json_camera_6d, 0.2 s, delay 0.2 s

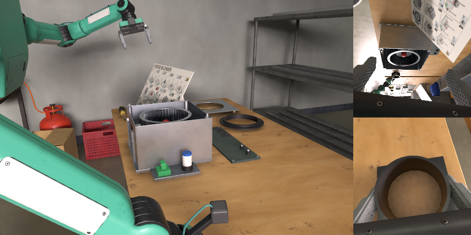R 98 282 461, 70 60 39, 28 27 -92, 100. L -182 -345 1275, 32 91 -26, 94 -27 21, 110. Base. Camera 439, -3 -95 -30
{"right": {"position": [0.098, 0.282, 0.461], "rotation": [0.659, -0.752, -0.022, 0.277, 0.271, -0.922], "gripper": 0.100}, "left": {"position": [-0.182, -0.345, 1.275], "rotation": [-0.123, 0.317, 0.940, 0.940, -0.268, 0.213], "gripper": 0.110}, "base": [0.000, 0.000, 0.000]}

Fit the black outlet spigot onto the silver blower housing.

{"right": {"position": [0.087, 0.238, 0.463], "rotation": [0.653, -0.755, 0.060, 0.347, 0.228, -0.910], "gripper": 0.090}, "left": {"position": [-0.182, -0.345, 1.275], "rotation": [-0.123, 0.317, 0.940, 0.940, -0.268, 0.213], "gripper": 0.110}, "base": [0.000, 0.000, 0.000]}
